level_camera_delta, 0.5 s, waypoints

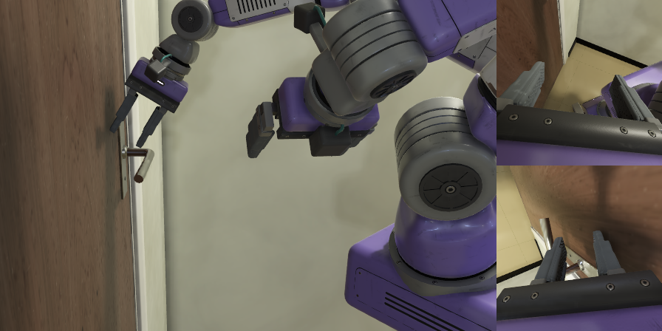R -196 389 1085, -51 85 -10, -86 -52 0, 40. L 63 266 720, -21 65 73, 97 4 24, 94. Camera 1477, 1 38 92, 100 -2 0

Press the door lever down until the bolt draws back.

R531528500500501489502 L496501500500500500500
